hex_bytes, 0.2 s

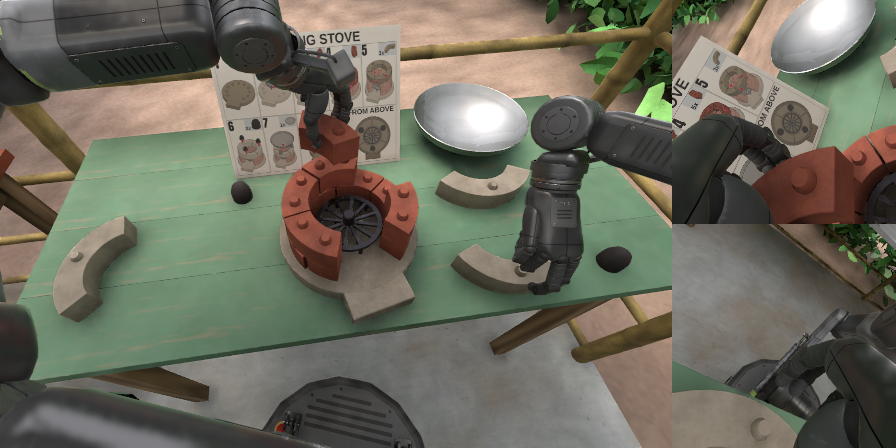R 317 458 236, 0 100 0, -2 0 -100, 64, tips 15 7 124, 24 86 126, 7 86 126, -10 40 66, -21 39 59. L -19 333 419, 0 100 0, -57 0 -82, 41, tips 15 -18 124, 24 -73 125, 6 -73 125, -10 -42 56, -22 -42 51. Base. Head 11 52. Camera 1341, -1 82 57, 100 1 0

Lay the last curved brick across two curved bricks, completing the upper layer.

8077FF803800800800547800800800800800800800800800800800800800800800A156AC8537FF80C889BB5800800800800800800800800800800800800800800800800800800800800
